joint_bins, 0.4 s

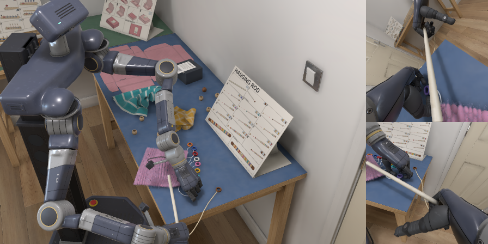R joints 86 47 -77 74 89 -71 -40, 450 -362 779, -10 40 -91, 93 37 6, 36, tips 60 -13 115, 21 42 62, 5 33 87, -10 37 59, -15 24 69. L joints -10 79 -114 68 49 -37 40, 493 -175 778, 23 12 -97, -47 88 0, 20, tips 17 -22 107, 17 -71 108, 6 -44 74, -10 -40 66, -21 -39 59. Torso joints 541. Base. Camera 560 -1169 1953, -7 77 -63, 100 7 -2

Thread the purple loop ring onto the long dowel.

128 128 128 128 128 128 128 95 128 128 128 128 128 128 128 128 128 128 128 128 128 128 128 128 128 128 128 128 128 128 34 128 124 128 129 132 128 128 128 128 128 128 128 128 128 128 128 128 128 128
